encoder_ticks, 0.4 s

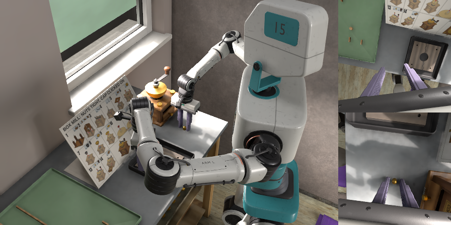R joints 80 61 -103 117 -105 73 -13, 379 -269 19, 0 0 -100, 95 -33 0, 32. L joints 104 35 -98 102 -79 87 69, 450 139 197, 0 0 -100, 5 -100 0, 61. Torso joints 381. Base. Camera 140 1009 1215, 18 -74 -65, -97 -24 0
2954,2743,874,3375,856,2873,1905,32,3227,2450,931,3206,1148,3043,2828,61,381,0,0,2048

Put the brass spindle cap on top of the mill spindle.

2950,2742,874,3373,852,2869,1911,0,3227,2450,931,3206,1148,3043,2827,61,381,0,0,2048
